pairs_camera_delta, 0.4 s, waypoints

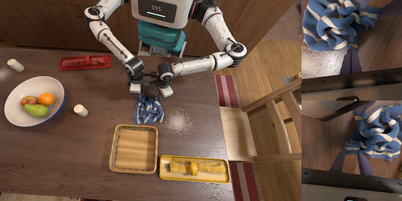R -72 -33 820, -2 43 90, -8 90 -43, 38. L 56 -14 826, -2 42 90, -42 -82 38, 2. Base. Camera 754, 2 -43 -90

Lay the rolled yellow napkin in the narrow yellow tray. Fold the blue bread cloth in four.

R: position x=-2 y=+5 z=+10 rotation rx=+0.0 ry=-0.6 rz=-1.2 grip=-1 | L: position x=+0 y=+1 z=+2 rotation rx=+0.1 ry=+0.0 rz=+0.0 grip=-2
